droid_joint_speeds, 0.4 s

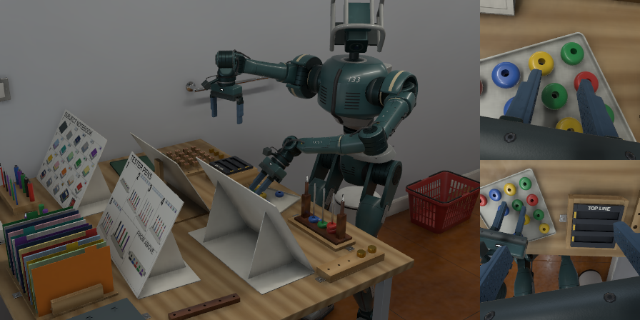R joints 106 32 -87 70 -80 106 -139, 544 -201 306, -1 0 -100, 0 -100 0, 110. L joints 76 13 -101 92 31 -56 -106, 537 -74 54, 63 -32 -71, -45 -89 1, 40. Torso joints 398. Base. Camera 2068 1184 994, -70 -61 -38, -65 76 -1

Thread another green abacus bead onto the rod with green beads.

[0.00, 0.00, 0.00, 0.00, 0.00, 0.00, 0.00, 0.00, -0.09, -0.02, -0.04, -0.06, -0.10, 0.05, 0.04, 0.64, 0.000, 0.000, 0.000, 0.000]
